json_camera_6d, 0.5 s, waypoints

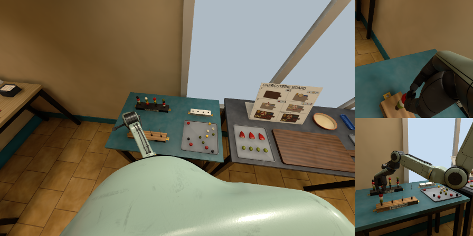R -346 60 914, -13 61 78, -43 -74 51, 8, tips 19 37 149, 21 76 150, 9 54 76, -13 51 67. Base. Camera 927, 0 -56 -83
{"arm": {"position": [-0.346, 0.060, 0.914], "rotation": [-0.891, 0.277, -0.359, -0.435, -0.745, 0.506], "gripper": 0.008, "thumb": [0.019, 0.037, 0.149], "index": [0.021, 0.076, 0.150], "middle": [0.009, 0.054, 0.076], "ring": [-0.013, 0.051, 0.067]}, "base": [0.000, 0.000, 0.000]}

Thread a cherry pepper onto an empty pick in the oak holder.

{"arm": {"position": [-0.313, 0.040, 0.868], "rotation": [-0.884, 0.289, -0.367, -0.450, -0.740, 0.500], "gripper": 0.022, "thumb": [0.020, 0.027, 0.149], "index": [0.020, 0.085, 0.150], "middle": [0.007, 0.052, 0.089], "ring": [-0.013, 0.049, 0.079]}, "base": [0.000, 0.000, 0.000]}
